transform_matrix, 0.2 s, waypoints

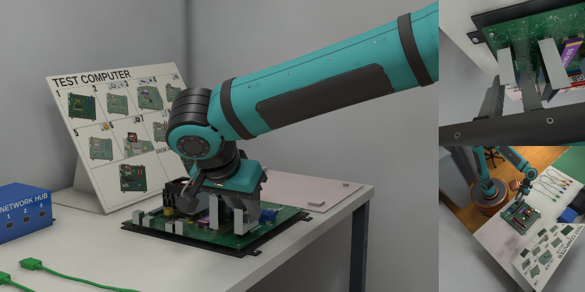R 587 228 57, 32 -55 -77, 87 50 0, 23. Camera -272 720 388, 87 -45 -22, -46 -89 -1
matrix: -0.387 0.866 0.318 0.587 0.665 0.501 -0.554 0.228 -0.639 -0.003 -0.769 0.057; gripper: 0.023

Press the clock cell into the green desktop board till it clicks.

matrix: -0.387 0.866 0.318 0.587 0.664 0.501 -0.555 0.229 -0.639 -0.004 -0.769 0.067
